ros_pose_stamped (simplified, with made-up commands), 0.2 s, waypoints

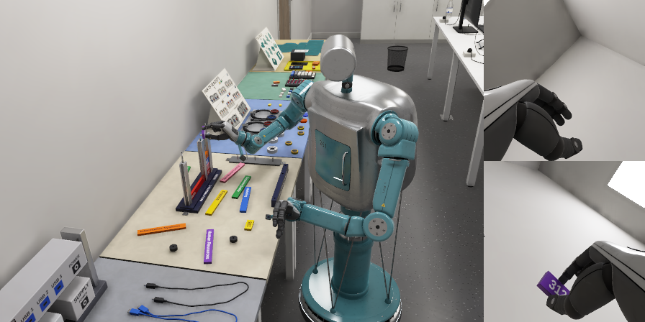R 455 -435 271, 86 -50 -5, 16 18 97, 12, tips 17 28 124, 16 64 125, 7 45 63. L 542 236 221, 70 70 -17, -13 -12 -98, 32, tips 14 -23 125, 21 -70 125, 4 -70 125. Base. Camera 1105 1110 1005, -41 -78 -47, -87 49 -6
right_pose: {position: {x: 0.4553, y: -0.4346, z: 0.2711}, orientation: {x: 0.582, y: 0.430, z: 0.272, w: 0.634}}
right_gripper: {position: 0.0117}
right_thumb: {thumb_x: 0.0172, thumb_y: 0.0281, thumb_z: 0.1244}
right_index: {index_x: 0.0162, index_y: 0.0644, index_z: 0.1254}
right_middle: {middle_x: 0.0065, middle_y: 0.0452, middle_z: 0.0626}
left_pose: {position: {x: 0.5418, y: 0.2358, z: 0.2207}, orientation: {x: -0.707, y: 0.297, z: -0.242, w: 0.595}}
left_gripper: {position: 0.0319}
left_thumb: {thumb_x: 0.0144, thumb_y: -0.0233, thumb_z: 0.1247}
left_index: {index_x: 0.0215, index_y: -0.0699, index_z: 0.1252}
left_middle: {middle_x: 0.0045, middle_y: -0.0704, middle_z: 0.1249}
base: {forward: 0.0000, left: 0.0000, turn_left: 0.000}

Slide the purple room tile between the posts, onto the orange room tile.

right_pose: {position: {x: 0.4350, y: -0.4582, z: 0.2672}, orientation: {x: 0.617, y: 0.354, z: 0.275, w: 0.647}}
right_gripper: {position: 0.0000}
right_thumb: {thumb_x: 0.0185, thumb_y: 0.0490, thumb_z: 0.1178}
right_index: {index_x: 0.0185, index_y: 0.0452, index_z: 0.1186}
right_middle: {middle_x: 0.0066, middle_y: 0.0452, middle_z: 0.0625}
left_pose: {position: {x: 0.5419, y: 0.2356, z: 0.2204}, orientation: {x: -0.707, y: 0.297, z: -0.242, w: 0.595}}
left_gripper: {position: 0.0320}
left_thumb: {thumb_x: 0.0145, thumb_y: -0.0232, thumb_z: 0.1247}
left_index: {index_x: 0.0214, index_y: -0.0699, index_z: 0.1252}
left_middle: {middle_x: 0.0045, middle_y: -0.0705, middle_z: 0.1249}
base: {forward: 0.0000, left: -0.0001, turn_left: 0.000}
